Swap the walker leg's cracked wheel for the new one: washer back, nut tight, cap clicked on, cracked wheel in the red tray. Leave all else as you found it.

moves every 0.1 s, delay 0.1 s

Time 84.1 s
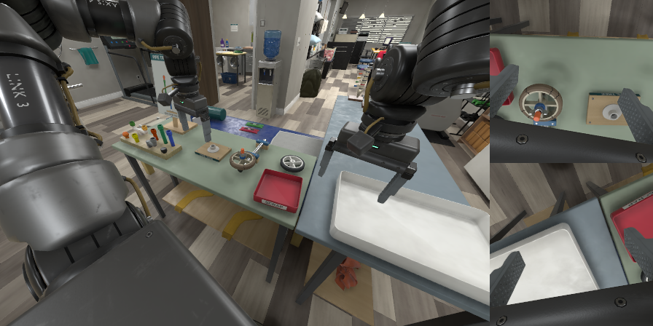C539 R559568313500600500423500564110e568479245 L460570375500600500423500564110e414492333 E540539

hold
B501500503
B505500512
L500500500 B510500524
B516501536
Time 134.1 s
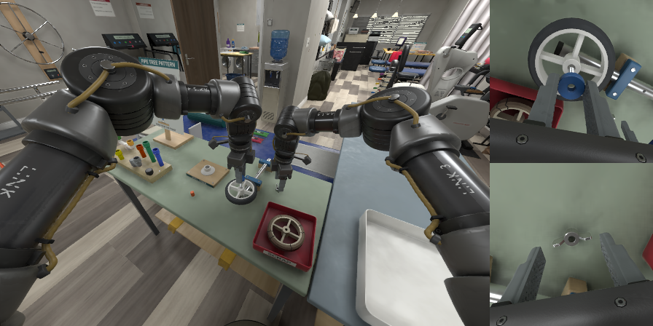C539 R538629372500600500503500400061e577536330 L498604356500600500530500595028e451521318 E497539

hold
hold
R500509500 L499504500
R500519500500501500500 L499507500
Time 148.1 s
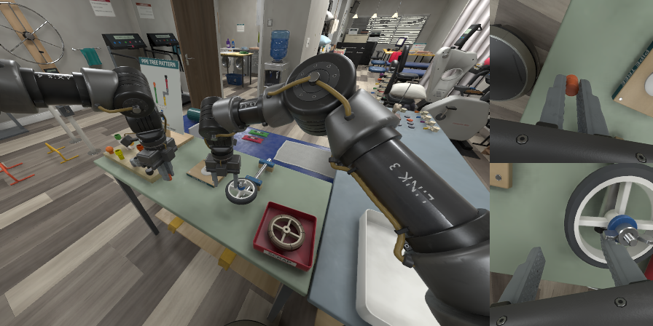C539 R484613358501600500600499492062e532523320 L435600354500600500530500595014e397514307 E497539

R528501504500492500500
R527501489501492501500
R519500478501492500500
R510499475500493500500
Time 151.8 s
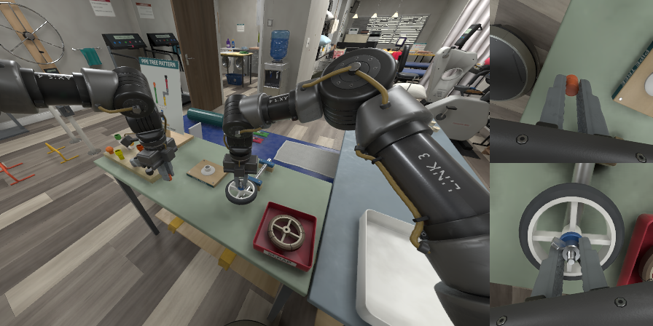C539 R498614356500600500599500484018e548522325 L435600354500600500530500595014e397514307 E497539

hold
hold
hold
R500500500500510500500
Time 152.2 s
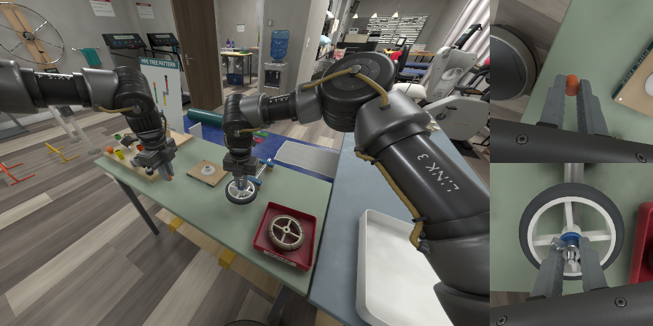C539 R498614356500600500597500474018e548523325 L435600354500600500530500595014e397514307 E497539

R500500500500519500500
R500500500500517500500
hold
hold
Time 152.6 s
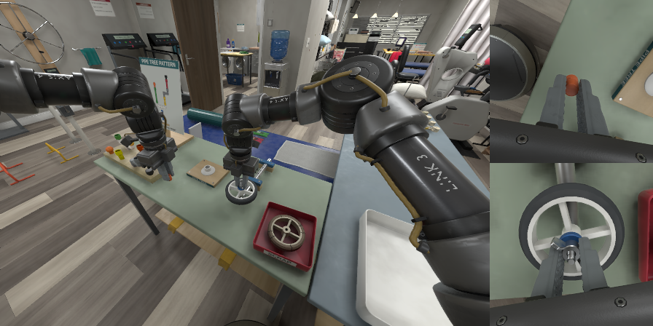C539 R498614356500600500591500458018e549524325 L435600354500600500530500595014e397514307 E497539

hold
R500500500500510500500
R500500500500518500500e500500500
R500500500500518500500
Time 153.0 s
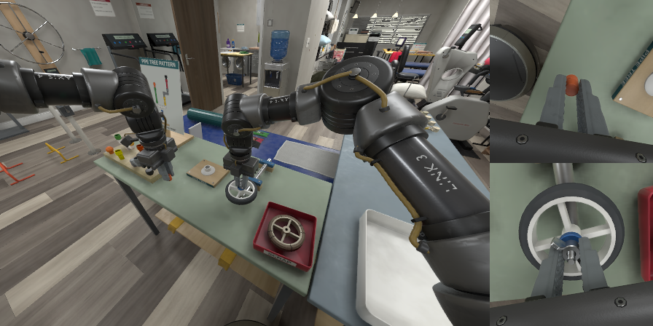C539 R498614356500600500590500456018e549524325 L435600354500600500530500595014e397514307 E497539

hold
hold
hold
R500500500500510500540
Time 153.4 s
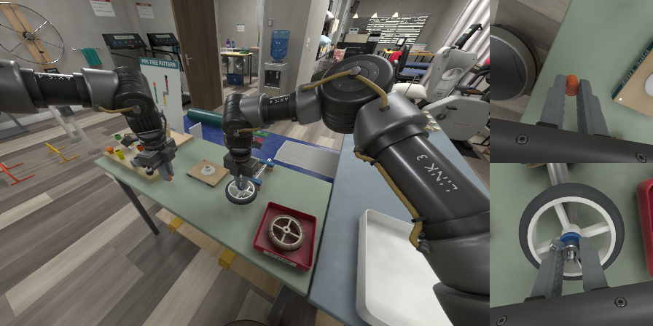C539 R498614356500600500586500450019e549524325 L435600353500600500530500595014e397514307 E497539

R500497500500510500540 L502500500
R500486500500510500540 L512500500
R502473500500506500529 L525500501
R517466501500505500500 L540499501
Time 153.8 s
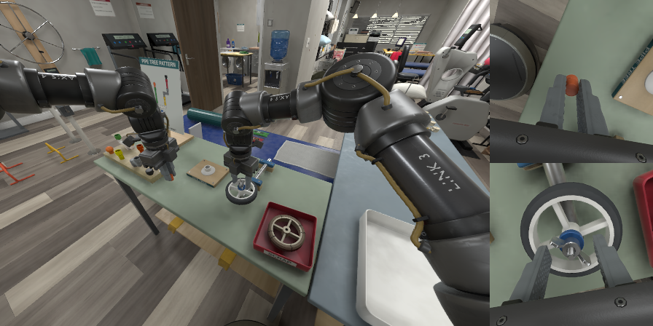C539 R498609356500600500582500443059e549521324 L440600354500600500530500595014e401514309 E497539

R534469501500506500500 L549499502
R550477503500507501500 L555499502
R557486504500507501500 L556500503
R560490504499507500500 L556501503e547500511
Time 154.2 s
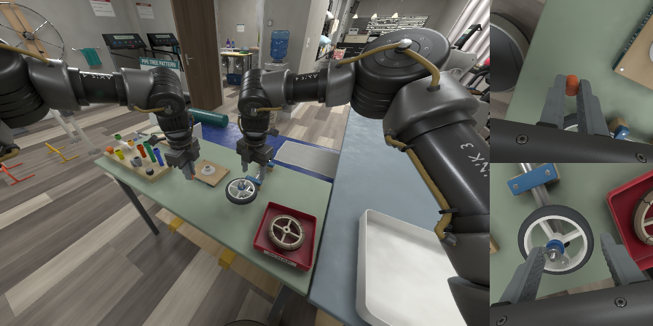C539 R515599357500600501577501436062e565515323 L460600355500600500530500595014e415515314 E497539

R559491503499507499500 L555500503
R558490503500508499500 L555500502
R554492502500507500500e543493489 L555501502
R544494502500506500500 L553504502500500500500
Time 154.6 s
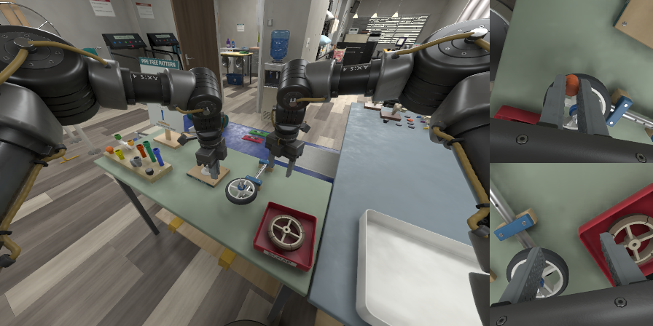C539 R534596358500600500571500430062e580513321 L478600355500600500530500595014e429515317 E497539

R532495502500504500500e521492491 L549505502
R515498501e509495495 L537504501
L525503501
R499500499 L512502501
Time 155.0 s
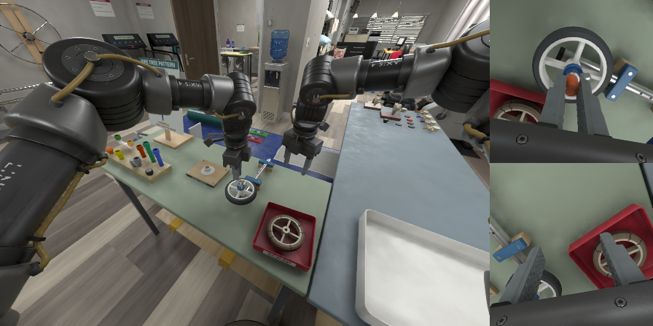C539 R545595359500600500568501427062e589510317 L496602356500600500530500595014e447518317 E497539

hold
L500500500
hold
hold
L499503500
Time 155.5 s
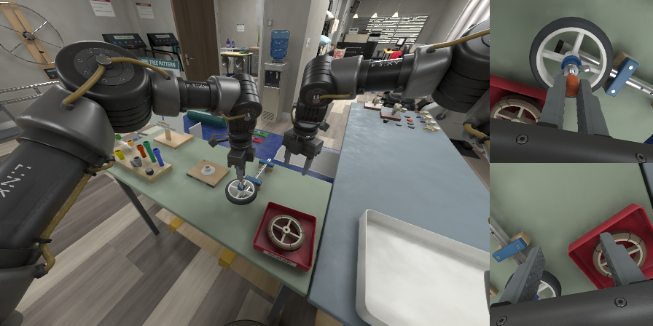C539 R545595359500600500568500427062e590510317 L498602356500600500530500595014e451519317 E497539

L499507500
L499510499
L500509500
L500508500
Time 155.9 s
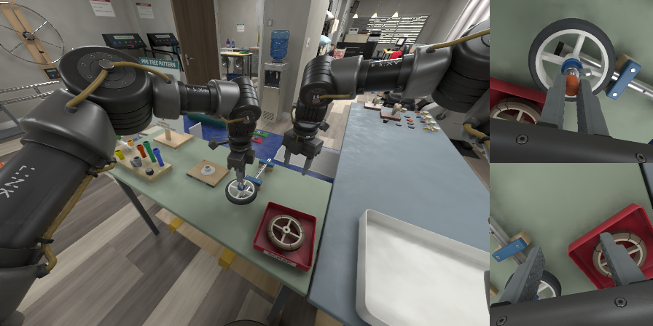C539 R545595358500600500568500427062e590510317 L498605356500600500530500595014e450521318 E497539

L500508500
L500506499
hold
hold
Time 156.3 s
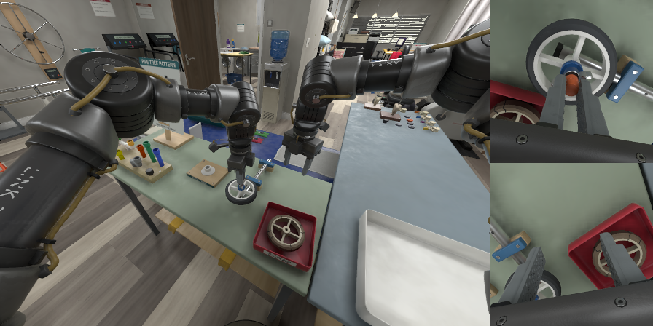C539 R545595359500600500568500427062e590510317 L498607356500600500530500595014e450522319 E497539

L500505500
L500506500
L500508500
L500510500
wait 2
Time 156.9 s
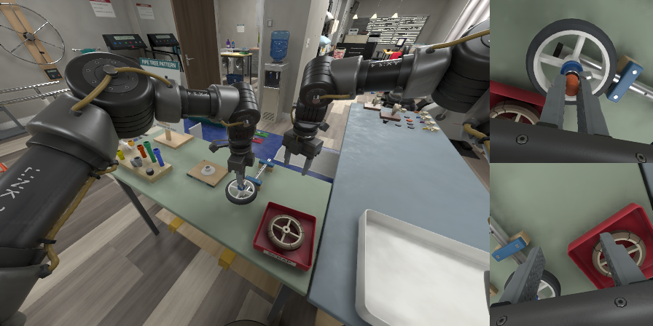C539 R545595359500600501568500427062e590511318 L498607357500600501530499595014e450522319 E497539

L500513500
L500514500
L500515500
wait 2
L499517500
L499519500
hold
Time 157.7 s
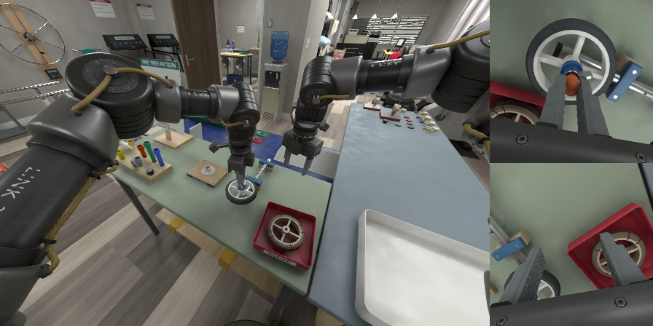C539 R545595359500600501568501427062e590511318 L498607357500600501530499595014e450523320 E497539

hold
hold
L499514500
L499509500
L500505500
